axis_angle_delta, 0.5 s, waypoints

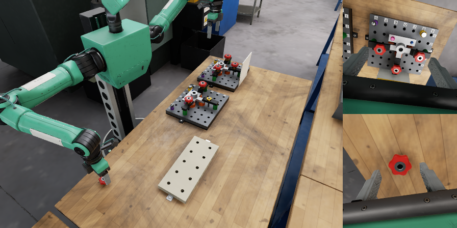R 515 -522 50, -1 0 -100, 100 -3 -1, 71. L 386 452 286, 0 0 -100, -18 98 0, 110. Base. Camera 1070 -683 824, -50 54 -67, 75 66 -4

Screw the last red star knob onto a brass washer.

right position: 0.1 0.0 -2.1; rotation: 0.16 -0.19 -0.97 1.8; gripper: 5.8
left position: 0.0 0.0 0.0; rotation: -1.00 0.07 -0.02 0.1
base: 0.0 0.0 0.0
